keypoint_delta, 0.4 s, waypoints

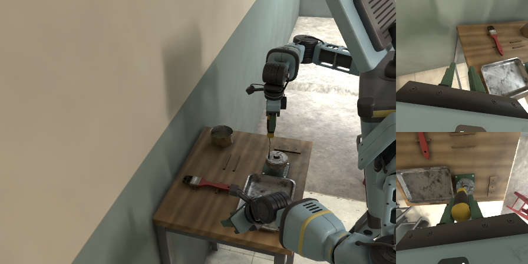R 217 827 1198, 0 100 1, 17 0 99, 29. L 36 875 798, -51 71 49, 69 -1 72, 31. Base. Camera 1053, -4 57 82, 100 7 0

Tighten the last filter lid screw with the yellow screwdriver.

R499501499497500529502500468 L500500500 B500500500
